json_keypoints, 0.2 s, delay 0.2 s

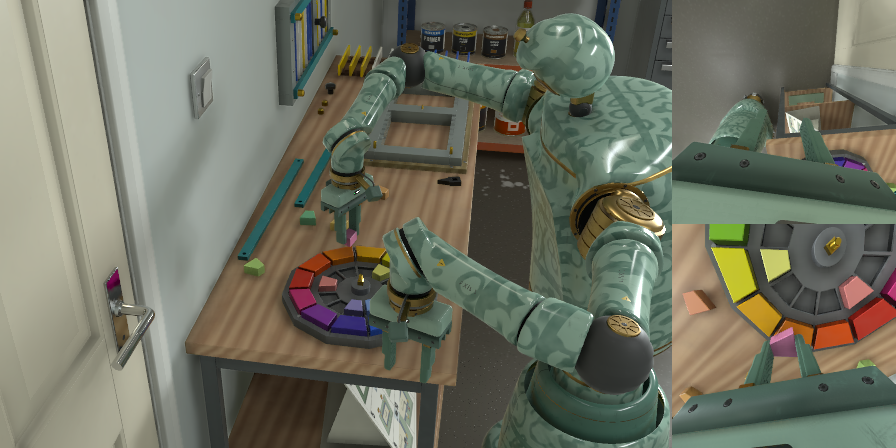R 519 -129 74, -1 -1 -100, 64 77 -1, 30. L 432 356 146, 0 0 -100, 87 -49 0, 48. Base. Camera 528 1282 973, 1 -85 -53, -100 -1 -1
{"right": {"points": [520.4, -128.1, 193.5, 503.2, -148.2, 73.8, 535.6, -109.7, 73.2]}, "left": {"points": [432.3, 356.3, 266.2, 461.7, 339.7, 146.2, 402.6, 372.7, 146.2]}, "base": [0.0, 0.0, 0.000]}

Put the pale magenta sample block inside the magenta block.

{"right": {"points": [542.4, -43.8, 189.4, 525.8, -54.2, 69.4, 558.0, -32.5, 69.4]}, "left": {"points": [432.2, 356.4, 266.3, 461.6, 339.7, 146.3, 402.5, 372.8, 146.3]}}
